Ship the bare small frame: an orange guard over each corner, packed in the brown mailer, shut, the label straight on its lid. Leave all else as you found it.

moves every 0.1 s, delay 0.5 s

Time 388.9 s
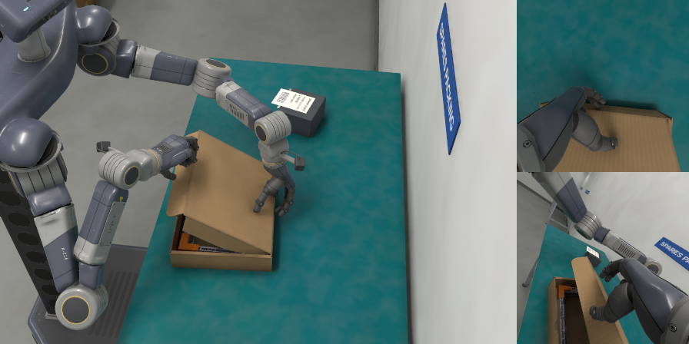C547 R453768508524592532555460573060t515510624i523584625m506584625r490541566l479539560e405786421 L507803500456577454433438460071t516496624i524410625m507411625r490460566l478461559e467758578

R507514501t498502500
R502515501 Lt501501500
R498515500t497504500
R496515500
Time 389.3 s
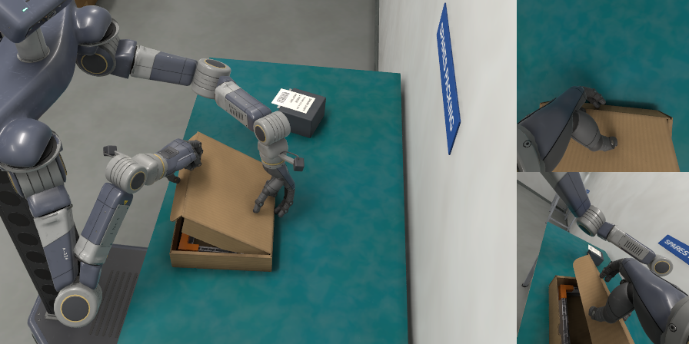C547 R455775510524592532556460573061t516508624i523584625m506584625r490541566l479539560e401791426 L506803500456578455432438460070t515495624i524410625m506410625r490460566l478461559e467758578

R496514501t496504500
R497512501t496505500
R498510500t495505500i501500500
R499506500
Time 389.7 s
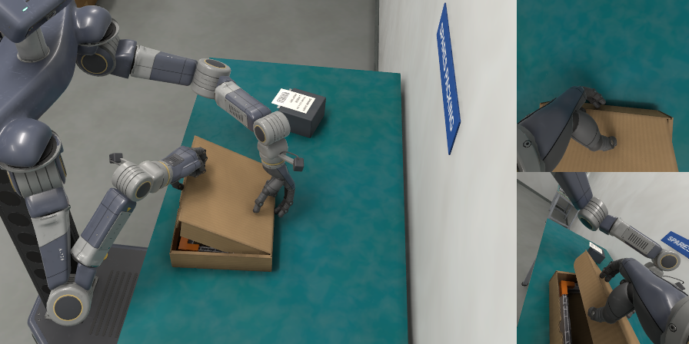C547 R457781511524592532556460573062t517507624i523584625m506584625r490541566l479539560e395795429 L506803500456578455432438460069t514495624i524410625m506410625r490460566l478461559e467758578

R500502500500500499500t495505500 Lm500501501
Rt495506500i500500501
hold
Rt494506500
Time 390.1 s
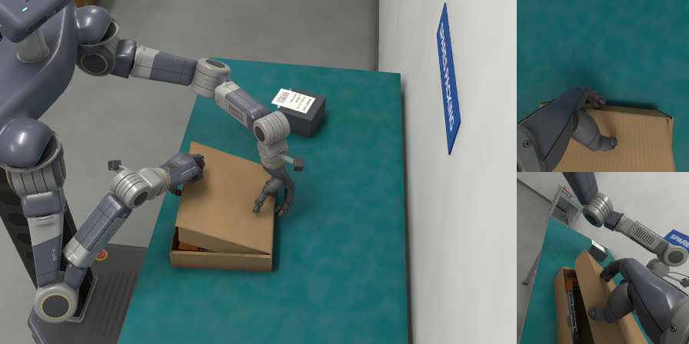C547 R455787511524591532556460573062t517508624i523584625m506584625r490541566l479539560e385798433 L506803500456578455432438460070t515495624i524410625m506410625r490460566l478461559e467758578

R501502501i500499500
R500506501t498505500m500498500l500500499 Lm499502500
R499510500t499508500i500498500m500496500r500500498l500500498
R498513500t500508500r500500497l500500497 Lm499502499
R497514500
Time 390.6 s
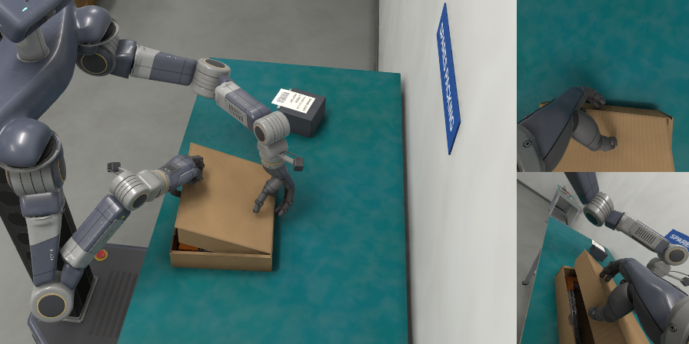C547 R455787511525591532556459572061t516508625i524585626m506584625r490541566l479539560e384798434 L506803500456578455432438460070t515495624i524410625m507410626r490460566l478461559e467758578

R497515500i500497500r500500497l501500497
R498516500r500500497
R498515500t498506500i500498500l501501498
R496513500i499499500m500501500
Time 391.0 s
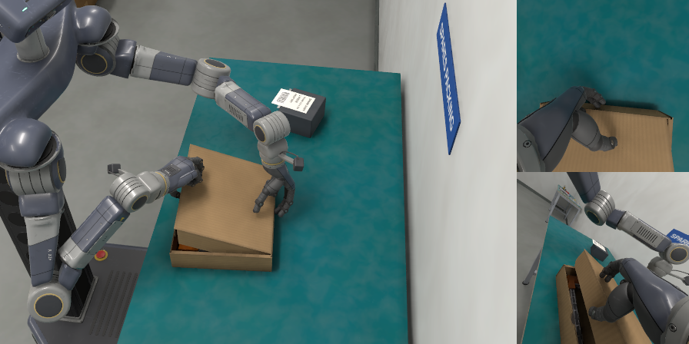C547 R455789511525591533556459572061t516508625i524585626m506582625r490541565l479539559e381798433 L506803500456578455432438460070t515495624i524410625m506410626r490460566l478461559e467758578

R493508501t497504499i499500499m500502500r499500500l500500501
R489504501t496501500i500501500m500503501r500500502l500500503e496492489
R488504501t497497500i500501500m500503501e497489486
R489508501i501501500m500502500r500500502l500500504e497489486
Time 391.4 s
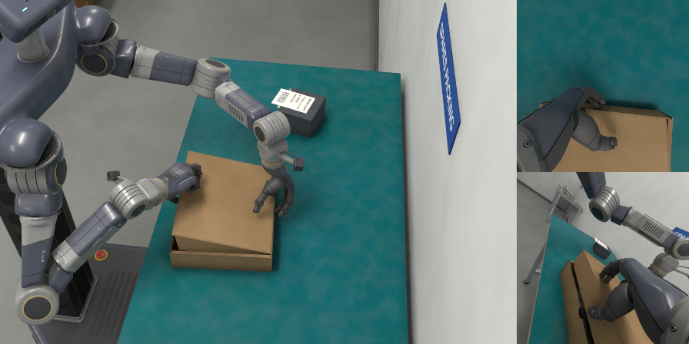C547 R453795511525591533555459572059t518509625i524584626m507581625r490540561l479539556e376796430 L506803500456578455432438460070t515495624i524410625m506410625r490460566l478461559e467758578

R492510501m500502500r500500502l500500502e498489488
R495511501r500500502l500500502e500491489
R497512501r500500502e502492490
R498512500m501499499r500500502e503492491 Lm500501501
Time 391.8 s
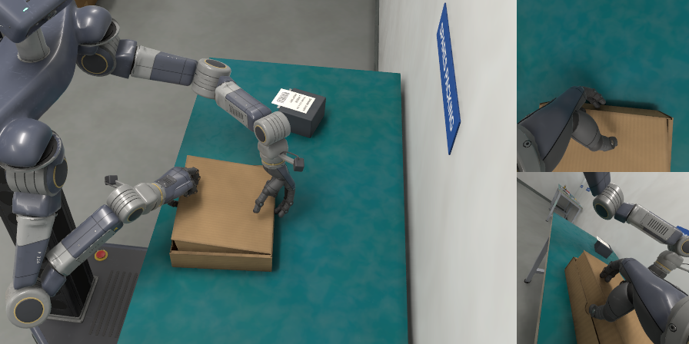C547 R450799511525591533555459572059t515511625i523586625m506585625r490540562l479539556e372792425 L506803500456578455432438460069t515495624i524410625m506411625r490460566l478461559e467758578

R499510500e503493493
R499510501e504494494
R499509501m500497500e505495493
R498508500i499499501e504495494 Lm500502500
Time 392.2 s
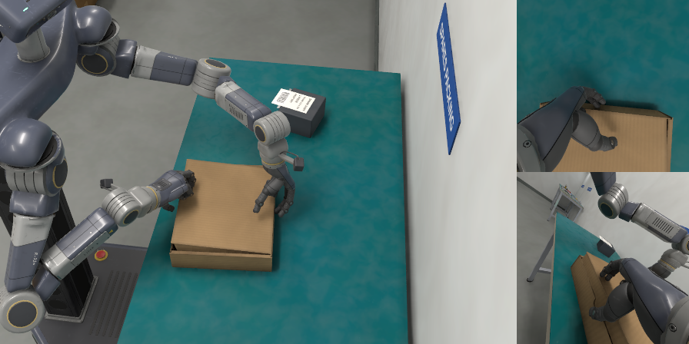C547 R448802511525591532555459572065t515508625i524587625m506588626r490540564l479539559e371788421 L506803500456578455432438460069t515495624i524410625m506411625r490460566l478461559e467758578

Rm500497501e503497497
R499502501
Ri500499500m500496501
Rm500496500 Lm499501499
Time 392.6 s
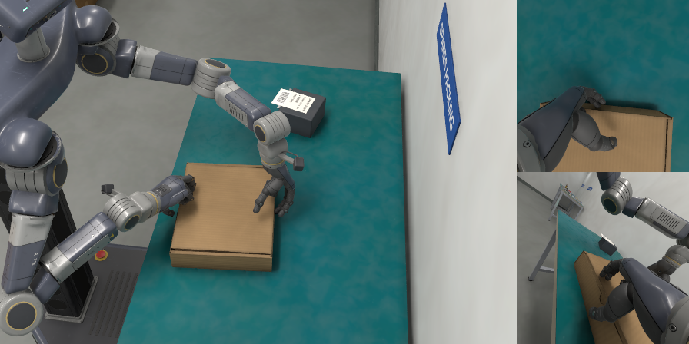C547 R448808511525591532555459572065t515508625i524587625m507588625r490540566l479539560e372784416 L506803500456578455432438460070t515495624i524410625m506410626r490460566l478461559e467758578

R499501500m500496500 L499497501
R497497500m500496500 L500488501
R495492500 L501477502t500496500i500505500m500501500e505486500
R494488501 L499472507500503498500t500488500i500513500
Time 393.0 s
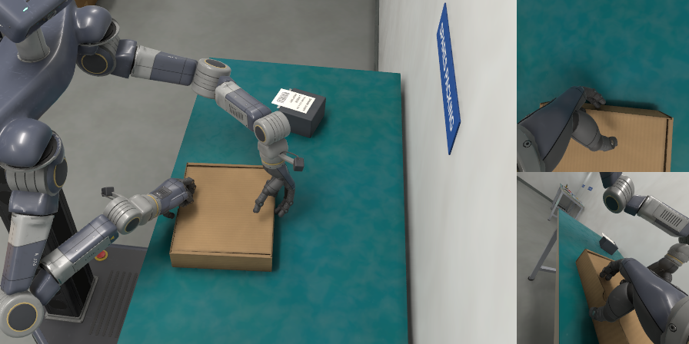C547 R448809511526591533555459572064t515508625i523586626m506588625r490540566l479539560e372783415 L506803500456578455432438460069t515495624i524410625m507411626r490460566l478461559e467758578

R493485501i500501500m500501500e504497497 L495472515500507495500i500513500m500499500
R493483501m500502500e508494493 L490478522500510492500t500489500i500512500m500499500
R494481502500499500500t500502500i500497500m500496500 L487484527500512490500t500490500i500512500
R497481501 L485487529500513490500t500491500i500510500
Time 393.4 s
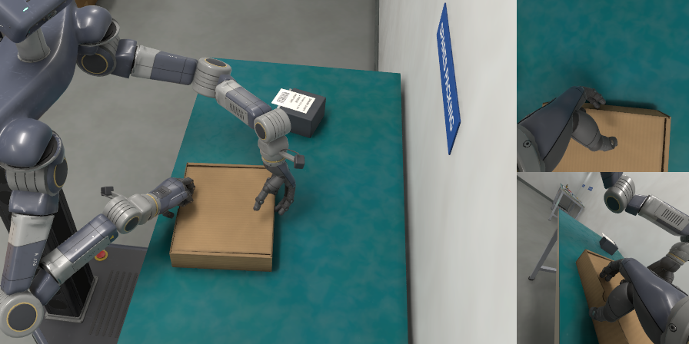C547 R447808511525591532555459573062t515508625i524586626m506584625r490540566l479539560e372783415 L507798500456578455432438460068t515495624i524411625m506411625r490460566l478461559e468755578

R498481501t500503500m500495500 L485487528500513490500t500492500i500504500
R499483501t500503500i500496500m500495500 L486487527500513491500t500497500i500502500e489500531
R499484501i500496500m500495500 L486489525500512492500t500497500e488500529
R499486500t500503500i500496500m500495500 L488491521500509493500t500496499i500503500m500504500e489501523
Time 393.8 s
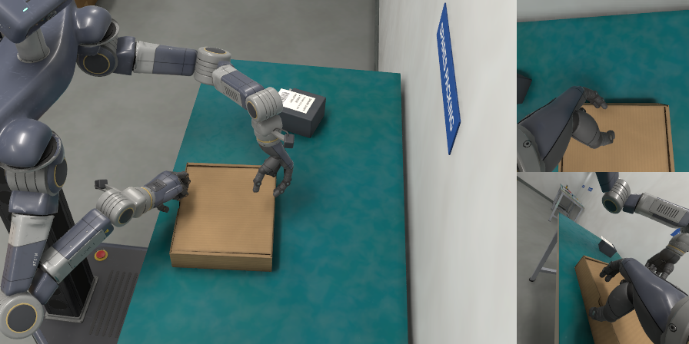C547 R444801511525591532555459573063t515508625i524586626m506585625r490540566l479539560e373782414 L504789507459582460422445468049t515483624i524426625m506411625r490460566l478461559e468753585

R499488500t500504500i500495500m500495500 L491492516500507494500t500498500i500501500m500503500e491501517
R500493500i500495500m500495500 L495495508500505497500m500511500e495500510
Rt500504500i500494500m500495500 L498498502m500512500
Rt500505500i500494500m500495500 L499500500500500500500m500512500
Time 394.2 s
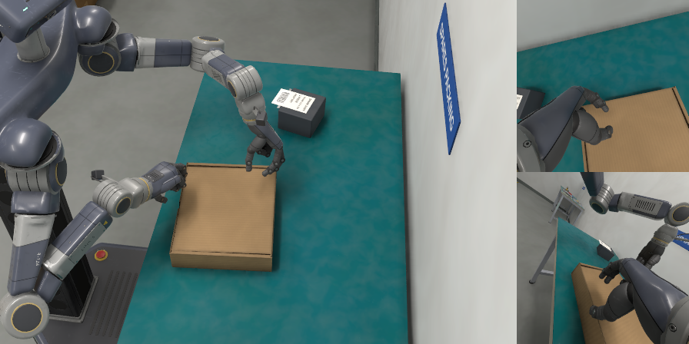C547 R444793511525591533555459573054t515511625i523582626m506578625r490540566l479539560e376783414 L498784520464588467410458485038t515474625i524433625m506410625r490460566l478461559e464754600

Rt500505500i500493500m500495500 Lm500512500
Rt500505500i500493500m500495500 Lt500495499i500502500m500501500
Rt500506500i500493500m500495500 Lt501486496i499507498m500503498r500499498l501500498
Rt500506500i500493500m500495500 Lt500500499i500499500m500502500r500500501l500500501 B495501500
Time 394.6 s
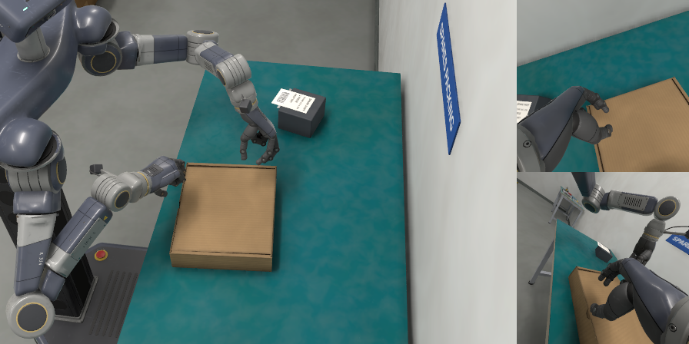C547 R444789511525591533555459573043t515515625i523575626m506571625r490540566l479539560e380784415 L495781526468590470407465494030t515472624i524434625m506420625r490460566l478461559e460754608

Rt500506500i500493500m500495500 Lt500497499i500501499m500505499r500500499l501500500 B482504500
Rt500507500i500493500m500495500 Lt499509502i500496501m500501501r500500501l500500501 B467508501
Rt500507500i500493500m500495500 Lt500504501 B456510501
Rt500507499i500493499m500494499 Lt500498500i500501500m500501500r500500499l500500499 B454510501
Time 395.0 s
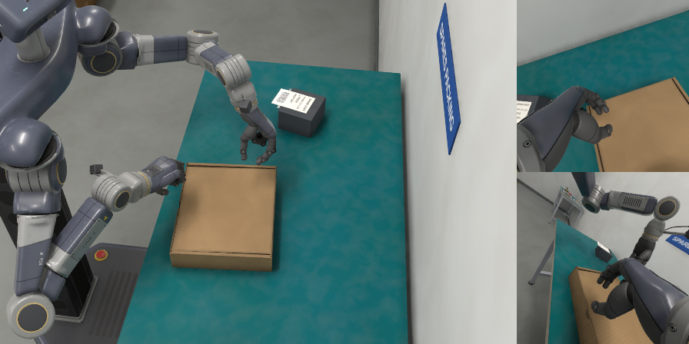C547 R444789511525591533555459573032t515520625i523567626m506566625r490540566l479539560e380784415 L495781526468590470407465494024t515470624i524435625m506428625r490460566l478461559e460755608

R498500501t500507499i500493499m500494499 Lt500503501i500499501m500503501r500500501l500500501 B460509501
Rt500506500i500494500m500495500 Lm500503500 B474506501
Rm500496500 L506503498l500500501 B490502500
Rt500504500m500497500 Li500499500
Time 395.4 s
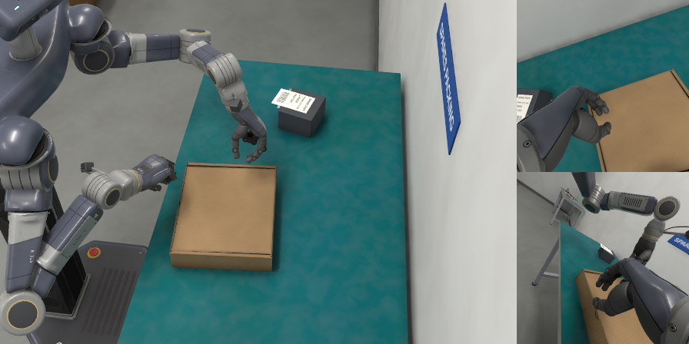C547 R432789516524591533555459573015t515529625i524558626m506559626r490540566l479539560e367784419 L483781530468590470407464493022t515470624i523435625m506431625r490460565l479461559e447755613

Rt500506500m500498500
Rt500506500
Rt500503500
Rt500508497i499496498m500496498r500500499l500500499
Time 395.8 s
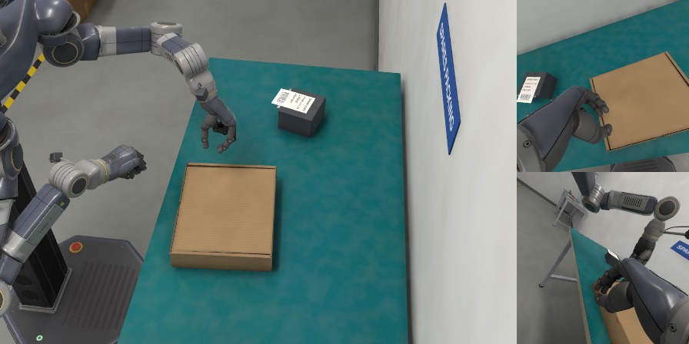C547 R419789521525591532554459573001t515536625i524551626m506553625r490540566l479539560e356784424 L470781536469590470407465493024t515472625i523434626m506433625r490460566l479461560e435755617

Rt501514494i498493497m499493497r500500497l500500497
Rt501515493i498492496m499492496l501500497
Rt501508497i499496498m500496498r500500497l501501497
Rt500502500i499499500m500499500r500500497l501501498
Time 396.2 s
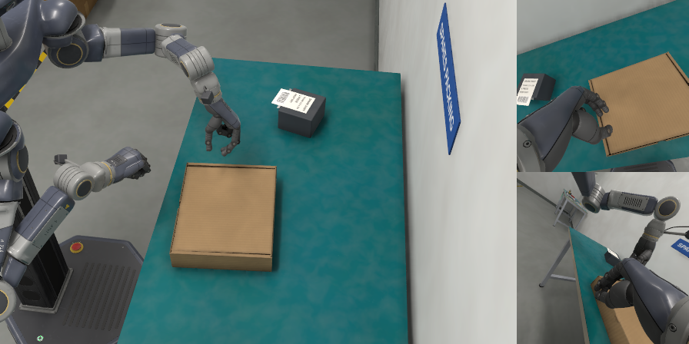C547 R421789520524591533555459573000t515540625i524551626m506551625r490540566l479539560e356784423 L472782535468590470407464493024t515473625i523433626m506434625r490460566l479461560e436755617

Ri499499500r500500497l500500498 L499500504500500499500
Rt500503499r500501498l500500498 L503501519499502494500
Rt500503499m500499499 L508504535499503488500
Rr500501500l500500501 L511506545498504484500e463516537
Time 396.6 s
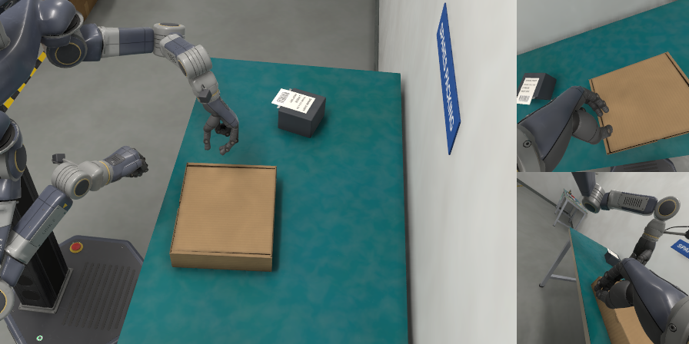C547 R420789520524591533555459573000t515543623i524549625m506549625r490540563l479539557e356784423 L472781535468590470407465493024t515473625i523433626m506434625r490460566l479461560e436754617

Rl500500501 L513506548498505483500e456518537
Rt500504499 L514507547498505482500e453521530
L515507543498505482500
L515507540499504482500
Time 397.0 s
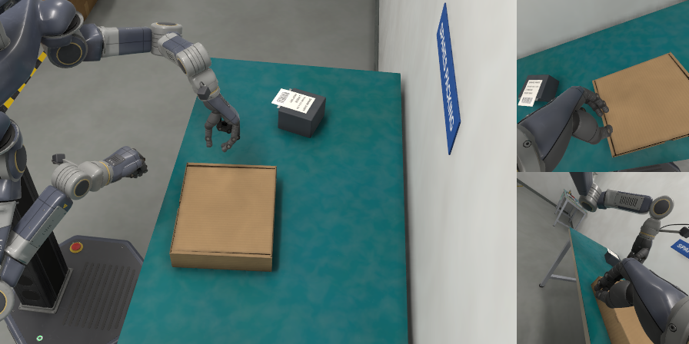C547 R420789520525591533555459573000t515541624i523550626m506550625r490541560l479540555e356784423 L473782540473592470405471495024t515473625i523433626m506434625r490460566l479461560e433756620

L515507538499504482500
L514507536499505482500e458520505
L513507535499505482500e461516502
L513507534499504482500e465515499
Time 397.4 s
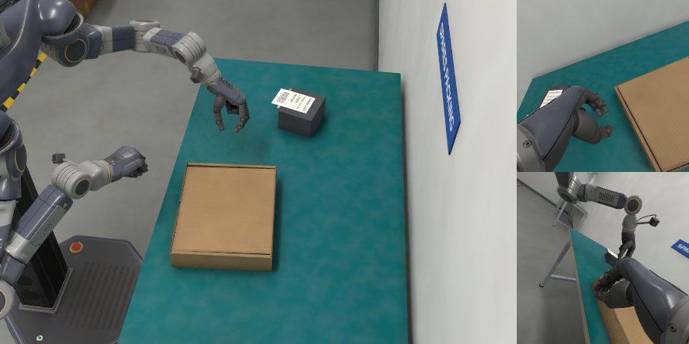C547 R420789520525591533555459573000t515541624i524550626m506550625r490541560l479540555e356784423 L482786563499595468400500504024t515473625i523433626m506434625r490460566l479461560e409767638

L512507533500503481500e469513497
L511507533500503481500
L510507532500502481500
L509507531501501482500
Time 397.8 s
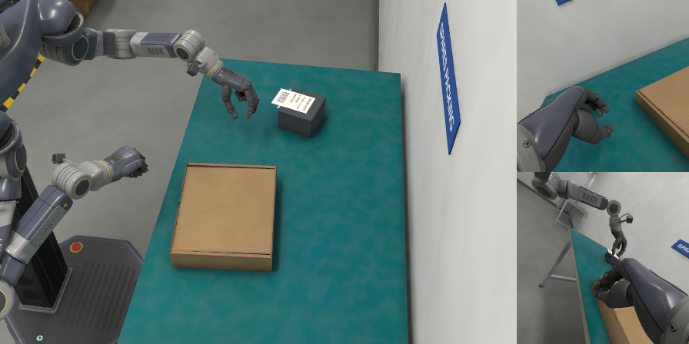C547 R420789520524591533555459573000t515542624i524550626m506550625r490541560l479540555e356784423 L490789580522591465404527511024t515473625i523433626m506434625r490460566l479461560e391776640

L509507529502501483500e491524478
L510507529502502482500e499535463
L509508527503502481500
L509509525503502482500
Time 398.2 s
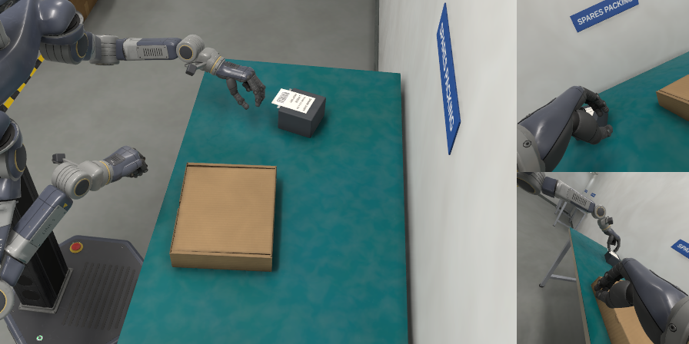C547 R420789520525591533555459573000t515542624i524550626m506550625r490541560l479540555e356784423 L496792593543583463415550514024t515473625i523433626m506434625r490460566l479461560e381780640

L509509523503502483500
L508508519503502484500
L506506514502501487500
L503503508501500493500
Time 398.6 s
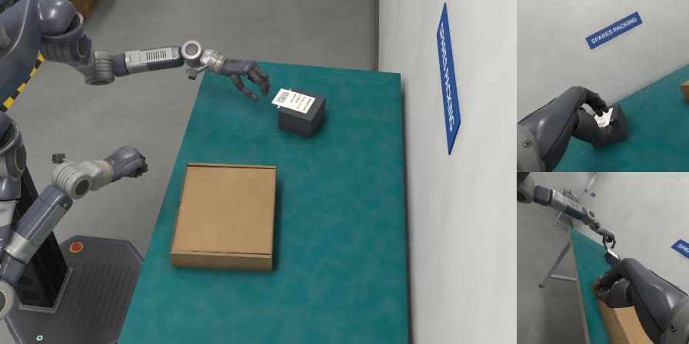C547 R420789520525591533555459573000t515542624i524550626m506550625r490541560l479540555e356784423 L501795606562569463431571516024t515473625i523433626m506434625r490460566l479461560e376790630

L501500502501500498500
hold
hold
hold
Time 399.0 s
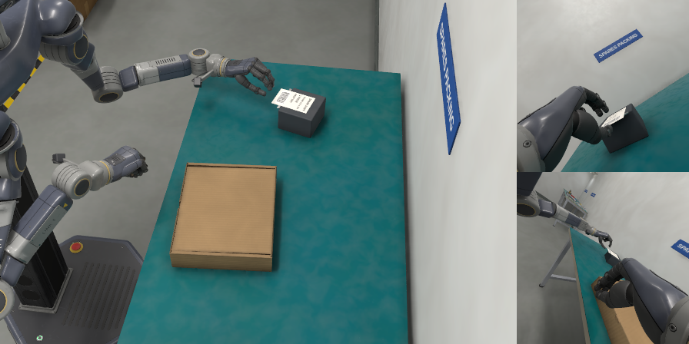C547 R420789520525591533555459573000t515542624i524550626m506550625r490541560l479540555e356784423 L506798616578551463453586520024t515473625i523433626m506434625r490460566l479461560e383797618

hold
hold
hold
hold
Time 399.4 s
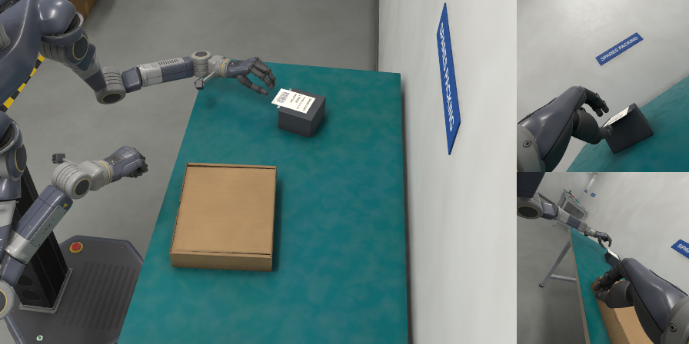C547 R420789520525591533555459573000t515542624i524550626m506550625r490541560l479540555e356784423 L507799617578550463455587521024t515473625i523433626m506434625r490460566l479461560e384797618

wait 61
L505503497
L511507494
L514508493
L513506494
L510504495
L507501496t500495500i500505500m500503501
L503499497t500494500i500506500m500504501
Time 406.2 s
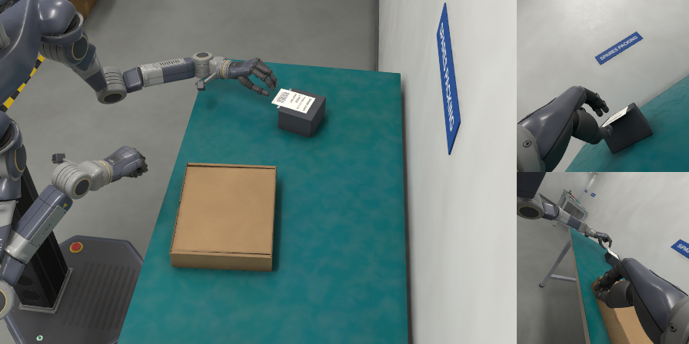C547 R420789520525591533555459573000t515542624i524550626m506550625r490541560l479540555e356784423 L508800616578550463455587521024t515473625i523433626m506434625r490460566l479461560e385797618

L501496499t500494500i500506500m500505500
L500495500t500494500i500506500m500506500
L500495499t500495500i500506500m500506500e500498504
L500495499t500495500i500506500m500505500
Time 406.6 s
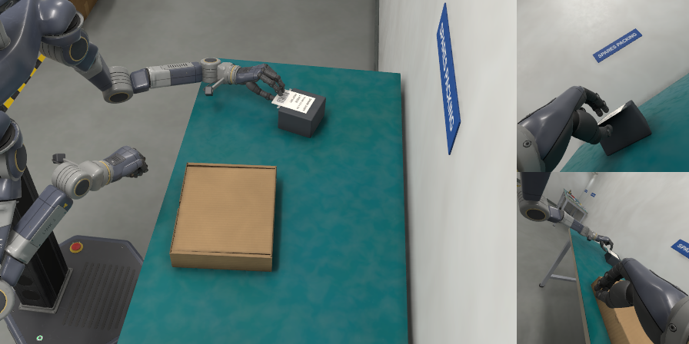C547 R420789520525591533555459573000t515542624i524550626m506550625r490541560l479540555e356784423 L514803614578550463455587521024t515473625i523433626m506434625r490460566l479461560e390796618

L499495500t500494500i500507500m500506500
L499496500t500494499i500506499m500506499
L500496499m500506499
L500496499t500493498i499505498m500502498r500500499l500500499
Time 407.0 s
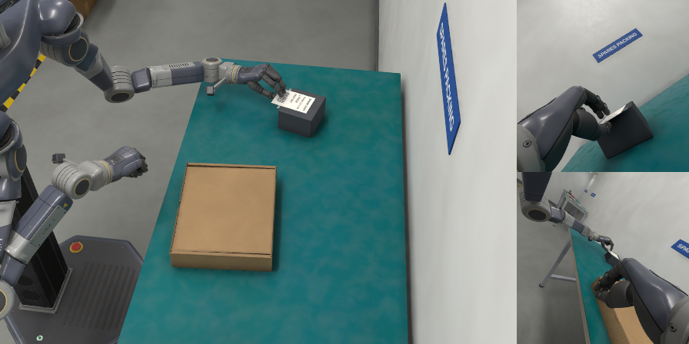C547 R420789520525591533555459573000t515542624i524550626m506550625r490541560l479540555e356784423 L515801613578550463455587521008t515465625i524442626m506441626r490460566l479461560e391795618

L499495499t501488496i498506498m500503498r500500497l500500497
L498490500t502484494i498508497m500504497l501500497
L497484501m500505497r500500497
L494477502501500501500i498509496m499506497r500500497l501499498
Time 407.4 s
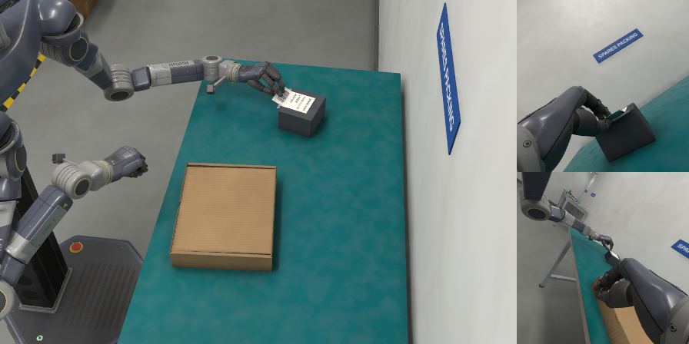C547 R420789520525591533555459573000t515542624i524550626m506550625r490541560l479540555e356784423 L515800613578550463455587521000t515460625i524448626m506447625r490460566l479461560e391795619

L491471503501500502500l501500498e491492515
L489469504501500503500m499507497r500500497l500500498
L489470504502500504500i498508497r500500497l500500498
L490474504502500504500
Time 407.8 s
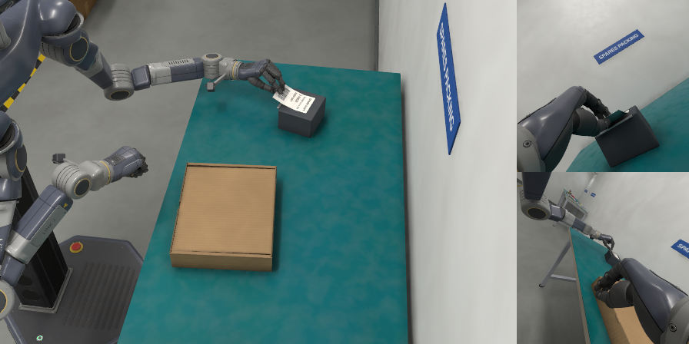C547 R420789520524591533555459573000t515542624i524550626m506550625r490541560l479540555e356784423 L515796613578550463455587521000t515458624i524448626m507446625r490460563l479461557e391795620

L492480503501500503500r500499497l500499498
L495488501
hold
Li497508497r499499499l500499498
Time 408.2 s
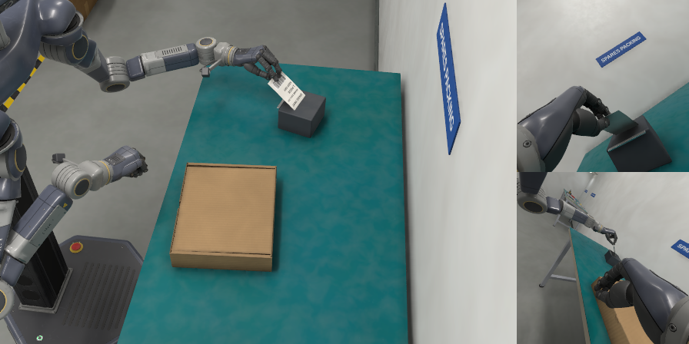C547 R420789520525591533555459573000t515542624i524550626m506550625r490541560l479540555e356784423 L511785615576554464451584523000t515458624i524449625m506447625r491460561l479460555e387792625

hold
hold
Lr500499499
hold
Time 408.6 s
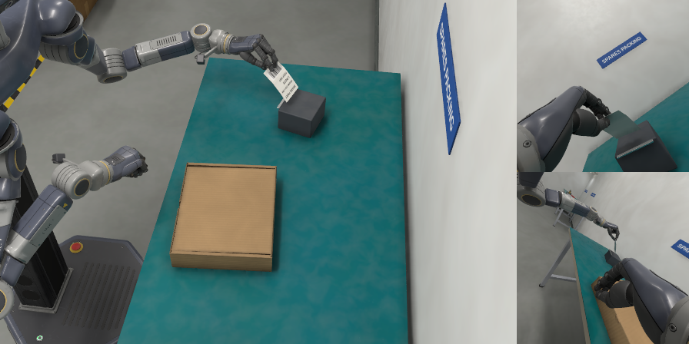C547 R420789520525591533555459573000t515542624i524550626m506550625r490541560l479540555e356784423 L509778616574557465448582524000t515458624i525449626m506447625r491459557l479459552e385788631

hold
hold
hold
hold
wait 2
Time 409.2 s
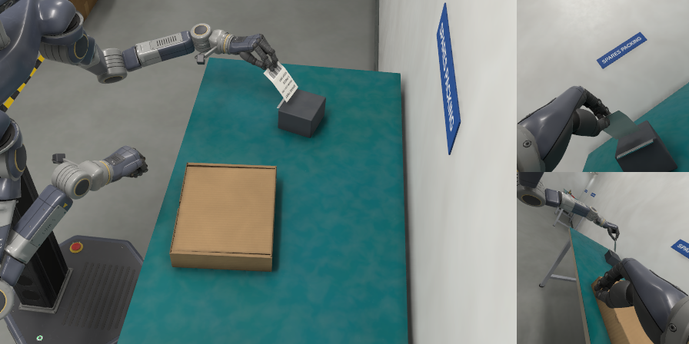C547 R420789520525591533555459573000t515542624i524550626m506550625r490541560l479540555e356784423 L509778616574557465448582524000t515458624i525449626m506447625r490457556l478458551e385788631

hold
hold
hold
hold
hold
hold
hold
hold
hold
Lt503486495r500499500
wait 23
Lt504485495
hold
hold
hold
hold
hold
hold
hold
hold
R511500496500498500500 L491493486501499502500e490496507
R524499492499497500500 L482487471501497504500e480493512
R530498489499496500500 L480486464501496504500e479488516
R530498489500495500500 L481486463501496504500e483476524
R528498490500496500500 L483488466501497503500e489470526
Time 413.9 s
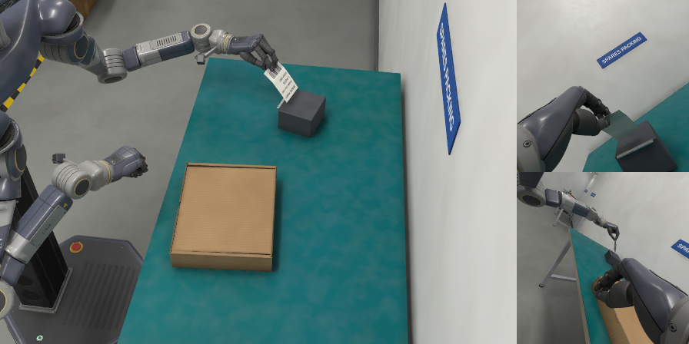C547 R420789520525591533555459573000t515542624i524550626m506550625r490541560l479540555e356784423 L509778616574557465448582524000t515458624i525449626m506447625r490457556l478458551e385788631

R524498491499497499500 L485491469500498502500e496487511
R520498492499497499500 L488492472499499502500e502517486
R520499492500498500500 L490493473499498502500e505534470
R525499488500497500500 L488492467500497502500e509540457
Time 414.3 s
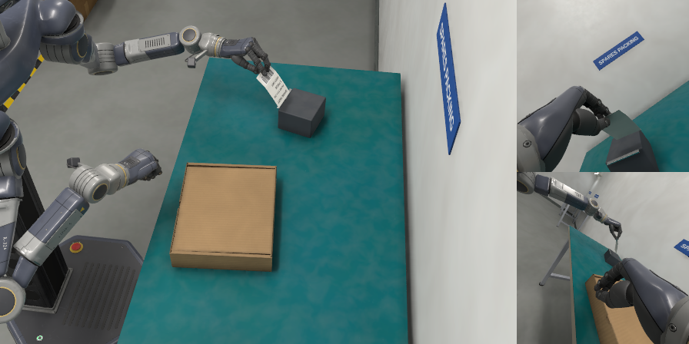C547 R431789517522592533551460576000t515542624i524550626m506550625r490541560l479540555e364780420 L502773604573562470443579523000t515458624i525449626m506447625r490457556l478458551e378785635

R532498485499495500500 L485491457500496503500i497509496
R536498482499495500500 L485492452500495503500
R537498482499495500500 L486494451500495502500
R536498481499495500500 L486496451499495501500
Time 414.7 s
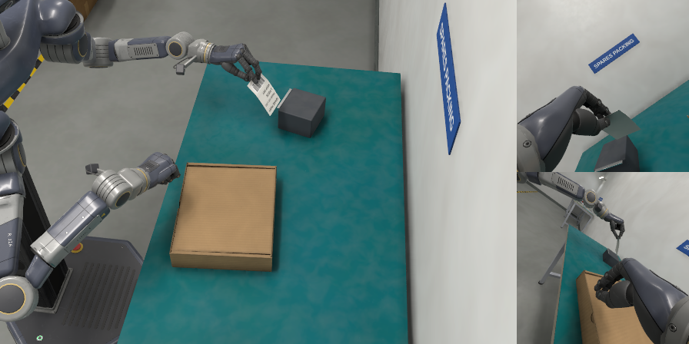C547 R442788513521592533547461579000t515542624i524550626m506550625r490541560l479540555e373774417 L496769591572564472440577521000t515458624i525449626m506447625r490457556l478458551e376781639

R536497481499495500500 L486497451499494500500
R536497480499495499500e525489506 L487499450499494499500
R535498479499495499500e525487507 L488501449499495498500
R534498478499495500500e525488509 L488503449499495497500e513501482
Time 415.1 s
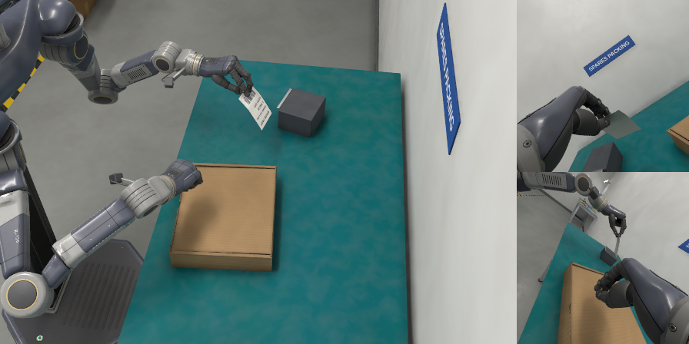C547 R459787505517593534540462583000t515542624i524550626m506550625r490541560l479540555e384770418 L489766568571567476435574516000t515458625i524449626m506447625r490457556l478458551e382800613

R534498478499495500500e527487511 L488505449498494496500e518499485
R534498477499495500500 L487509449498494495500e522498486
R533497476499495500500 L487512450499493494500e526495484
R530497476499496500500 L487515453499492495500
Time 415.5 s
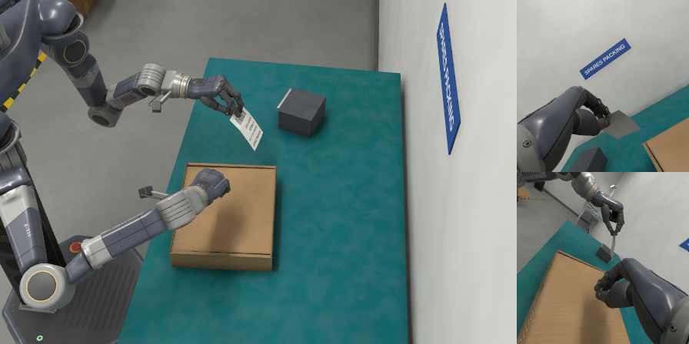C547 R475786496515593534533463587000t515542624i524550626m506550625r490541560l479540555e395766421 L484766546573566481434575509000t515458625i524449626m506447625r490457556l478458551e386805598

R526498477498497500500 L487518456500492495500
R522499480498497500500 L488518463500493496500
R518498483499497500500 L490516471500495497500
R510498490 L494511484500497499500
